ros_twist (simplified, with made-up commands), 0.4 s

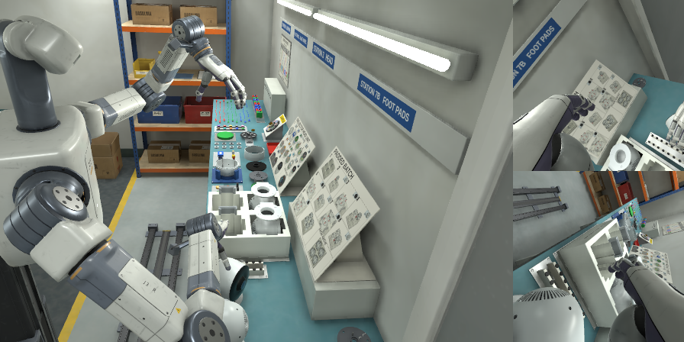R 456 20 183, 46 -3 -89, 9 100 1, 96, tips 16 -36 106, 21 130 107, 4 131 108, -12 131 104, -31 125 83. L 491 193 602, 0 0 -100, -71 71 0, 96, tips 15 21 118, 21 -115 119, 4 -115 120, -12 -115 116, -28 -113 96. Base. Camera 204 -817 929, 34 82 -47, 93 -36 4

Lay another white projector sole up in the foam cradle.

right_twist: {linear: {x: -0.018, y: -0.030, z: -0.031}, angular: {x: 0.22, y: 0.74, z: -0.38}}
right_gripper: {position: 0.096}
right_thumb: {thumb_x: 0.000, thumb_y: 0.000, thumb_z: 0.000}
right_index: {index_x: 0.000, index_y: 0.000, index_z: 0.000}
right_middle: {middle_x: 0.000, middle_y: 0.000, middle_z: 0.000}
right_ring: {ring_x: 0.000, ring_y: 0.000, ring_z: 0.000}
right_little: {little_x: 0.000, little_y: 0.000, little_z: 0.000}
left_twist: {linear: {x: 0.000, y: 0.000, z: 0.000}, angular: {x: 0.00, y: 0.00, z: 0.00}}
left_gripper: {position: 0.096}
left_thumb: {thumb_x: 0.000, thumb_y: 0.000, thumb_z: 0.000}
left_index: {index_x: 0.000, index_y: 0.000, index_z: 0.000}
left_middle: {middle_x: 0.000, middle_y: 0.000, middle_z: 0.000}
left_ring: {ring_x: 0.000, ring_y: 0.000, ring_z: 0.000}
left_little: {little_x: 0.000, little_y: 0.000, little_z: 0.000}
cmd_vel: {linear: {x: 0.000, y: 0.000}, angular: {z: 0.000}}
